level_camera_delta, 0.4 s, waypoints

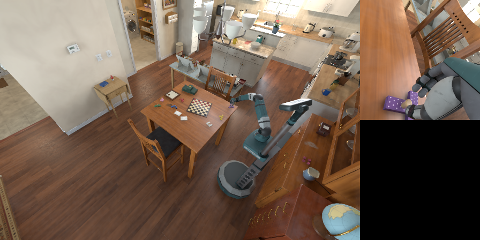R 758 1480 1590, 0 100 0, -15 0 99, 25, tips 15 27 124, 24 66 125, 7 66 126. Base. Camera 1535, 1 76 66, 100 -1 0

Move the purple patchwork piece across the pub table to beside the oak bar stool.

R500507498500500500499t500502500i500500500m500499500
